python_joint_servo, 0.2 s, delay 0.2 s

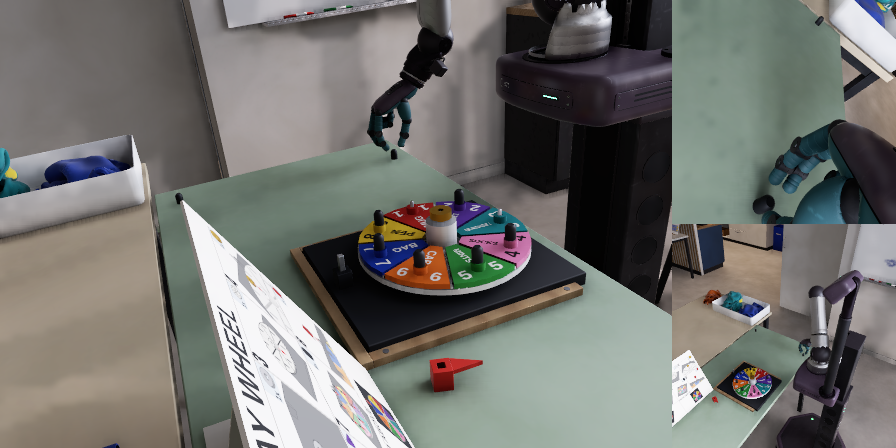R joints 53 45 -18 128 110 44 -160, 278 -283 38, 0 0 -100, 98 -18 0, 22, tips 15 29 125, 24 65 125, 7 66 125, -10 40 66, -21 39 59. Torso joints 719. Base. Camera 758 813 448, -25 -86 -45, -93 34 -12
arm.servo_j([0.918, 0.782, -0.316, 2.232, 1.922, 0.776, -2.784])
arm.gripper.move(0.022)
arm.move_thumb(0.015, 0.029, 0.125)
arm.move_index(0.024, 0.065, 0.125)
arm.move_middle(0.007, 0.066, 0.125)
arm.move_ring(-0.010, 0.040, 0.066)
arm.move_little(-0.021, 0.039, 0.059)
torso.move(0.719)
base.move(0.000, 0.000, 0.000)

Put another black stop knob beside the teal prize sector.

arm.servo_j([0.924, 0.850, -0.308, 2.213, 1.969, 0.802, -2.832])
arm.gripper.move(0.007)
arm.move_thumb(0.015, 0.037, 0.125)
arm.move_index(0.024, 0.057, 0.125)
arm.move_middle(0.007, 0.059, 0.125)
arm.move_ring(-0.010, 0.040, 0.065)
arm.move_little(-0.021, 0.039, 0.058)
